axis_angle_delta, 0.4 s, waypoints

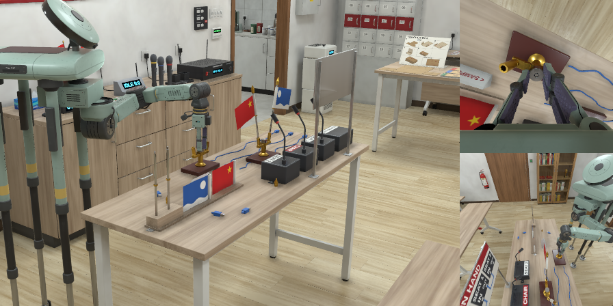R 619 184 892, 1 0 -100, 10 99 0, 25. Base. Camera 959 -2166 1625, -8 95 -31, 100 9 1

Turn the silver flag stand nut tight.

position: -0.1 0.0 0.1; rotation: 0.85 -0.07 0.52 0.2; gripper: 3.6
base: 0.0 0.0 0.0
